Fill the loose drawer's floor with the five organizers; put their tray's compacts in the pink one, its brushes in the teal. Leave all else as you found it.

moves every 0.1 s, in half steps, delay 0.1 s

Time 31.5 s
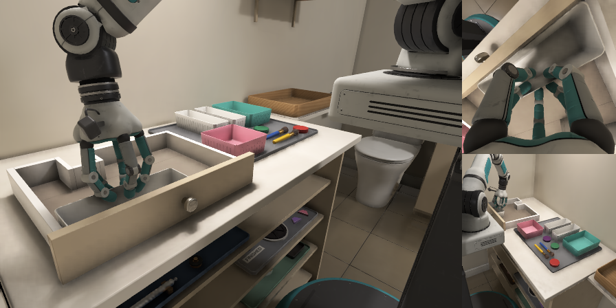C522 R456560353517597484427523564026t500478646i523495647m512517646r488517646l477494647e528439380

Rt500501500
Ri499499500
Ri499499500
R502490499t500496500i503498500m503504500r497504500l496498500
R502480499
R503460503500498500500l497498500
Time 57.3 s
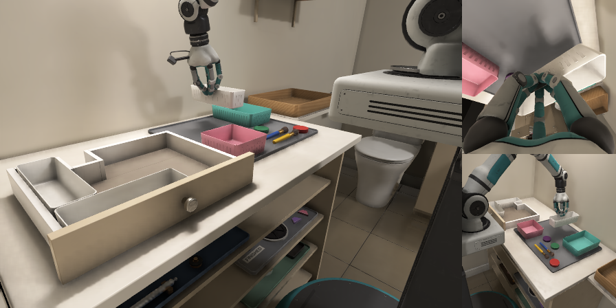C522 R483537484516597518565476572011t500490647i509498648m508513647r492513647l490497647e548423428

Rl505503497
Rt500503497
R502498499
R499498492500494500500
R496498480500488500500l504503497
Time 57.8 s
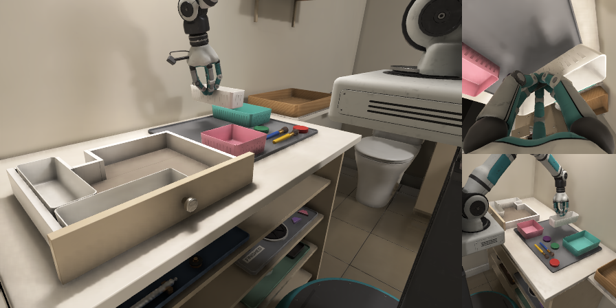C522 R483537484516597518565476572011t500490646i509498648m508513647r492513647l490497647e548423428

R490496461500478500500
R482498442500468500500
R476498426500458500500
R470498413501450502500i495504496
R469498405500444500500
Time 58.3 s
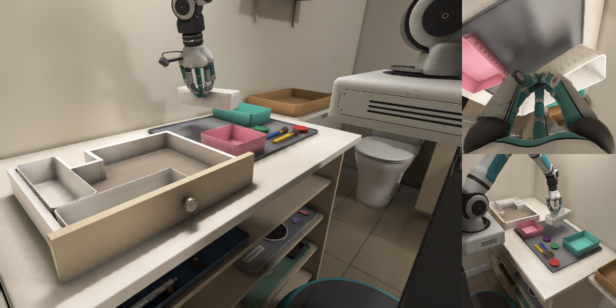C522 R478537471512597521545476586011t500490646i509498648m508513647r492513647l490497647e548420421

R469496405498444501500
R469498405498444501500i495504497
R469498405500444500500t500503498
R467498405500444500500
R467496405498444501500
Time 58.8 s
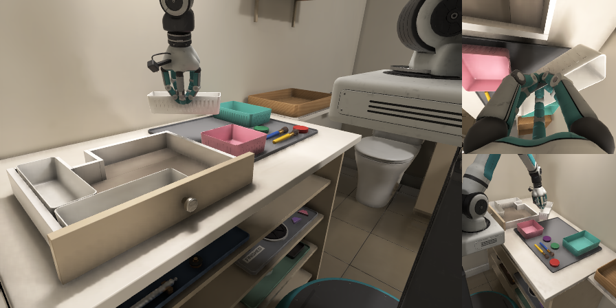C522 R468538445499597524495476597011t500490646i509498647m508513647r492513647l490497647e549415409

R467496405498444501500i495505497
R469498405498444501500
R469498405498446501500
R469498411500448500500
R475504424500458500500
